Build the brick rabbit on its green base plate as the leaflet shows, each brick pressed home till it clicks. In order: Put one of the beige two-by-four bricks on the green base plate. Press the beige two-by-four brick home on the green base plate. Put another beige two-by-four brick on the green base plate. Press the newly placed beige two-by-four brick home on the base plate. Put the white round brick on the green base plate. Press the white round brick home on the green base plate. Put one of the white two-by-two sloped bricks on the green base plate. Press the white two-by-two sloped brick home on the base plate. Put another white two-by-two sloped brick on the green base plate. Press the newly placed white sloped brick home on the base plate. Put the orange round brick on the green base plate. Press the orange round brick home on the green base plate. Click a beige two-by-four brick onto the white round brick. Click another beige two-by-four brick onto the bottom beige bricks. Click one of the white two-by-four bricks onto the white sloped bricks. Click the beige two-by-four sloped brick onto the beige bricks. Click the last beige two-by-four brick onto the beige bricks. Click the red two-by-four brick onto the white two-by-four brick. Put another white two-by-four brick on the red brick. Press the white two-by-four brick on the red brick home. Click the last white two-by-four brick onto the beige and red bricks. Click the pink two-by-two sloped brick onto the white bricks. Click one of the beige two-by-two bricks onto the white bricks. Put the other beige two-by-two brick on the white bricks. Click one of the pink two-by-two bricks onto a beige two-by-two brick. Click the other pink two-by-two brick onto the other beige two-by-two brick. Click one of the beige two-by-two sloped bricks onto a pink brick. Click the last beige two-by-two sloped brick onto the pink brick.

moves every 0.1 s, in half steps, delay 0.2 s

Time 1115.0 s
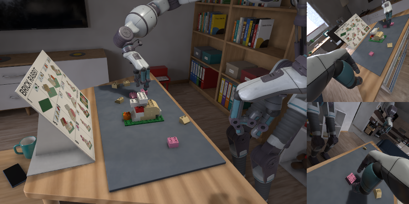C528 R487602489502600497566496425025t521526653i522590655m509554592e526506592 L561573353500600500598500478004t522460653i524425655m509446593e687484307

R482498483503424499500e451504407
R482500483503422499500e456502407
R484500484503424499500e461500410
R484498484503424502500e465496414
R484498484503426502500e469492419
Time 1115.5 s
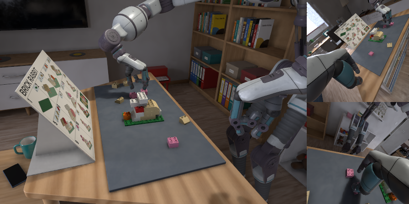C528 R482602485504600498599496489025t521526653i522590655m509554592e513508566 L561573353500600500598500478004t522460653i524425655m509446593e687484307

R485502485503428502500e475494426
R485500485502438501500e481490439
R490502490502448501500
R493502492502460501500
R494500494502470501500
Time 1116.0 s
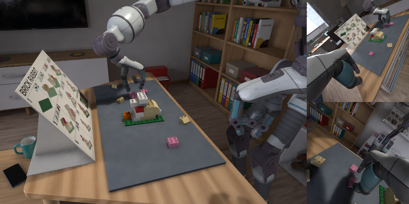C528 R478602482503600501590497544025t521526653i522590655m509554592e507506551 L561573353500600500598500478004t522460653i524425655m509446593e687484307

R496500495502482501500
hold
hold
hold
R499512502
